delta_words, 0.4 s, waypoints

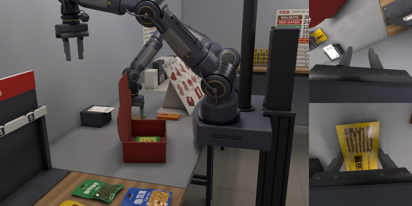R -121 530 1464, 0 100 0, 96 0 -29, 84. L -304 169 1163, 0 100 0, -74 0 -67, 40. Base. Camera 545, -1 29 96, 100 2 0

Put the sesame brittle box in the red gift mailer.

R right 7 up 74 away 22 close 2 B500500500
